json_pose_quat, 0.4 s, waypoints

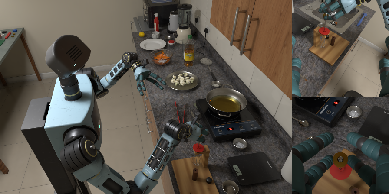R 575 -61 277, 68 38 -63, 50 -87 1, 16, tips 19 -16 131, 19 16 131, -19 16 131, -19 -16 131. L 396 170 396, 39 -84 -37, -85 -49 22, 112, tips 19 66 131, 19 -66 131, -19 -66 131, -19 66 131. Base. Camera 250 -749 1082, 9 78 -62, 99 -16 -6
{"right": {"position": [0.575, -0.061, 0.277], "rotation": [0.109, -0.871, -0.234, -0.418], "gripper": 0.016, "thumb": [0.019, -0.016, 0.131], "index": [0.019, 0.016, 0.131], "middle": [-0.019, 0.016, 0.131], "ring": [-0.019, -0.016, 0.131]}, "left": {"position": [0.396, 0.170, 0.396], "rotation": [0.357, 0.745, -0.360, 0.434], "gripper": 0.112, "thumb": [0.019, 0.066, 0.131], "index": [0.019, -0.066, 0.131], "middle": [-0.019, -0.066, 0.131], "ring": [-0.019, 0.066, 0.131]}, "base": [0.000, 0.000, 0.000]}

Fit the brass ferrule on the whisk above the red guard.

{"right": {"position": [0.575, -0.061, 0.218], "middle": [-0.019, 0.011, 0.129], "ring": [-0.019, -0.010, 0.128]}, "left": {"rotation": [0.356, 0.744, -0.361, 0.434]}}
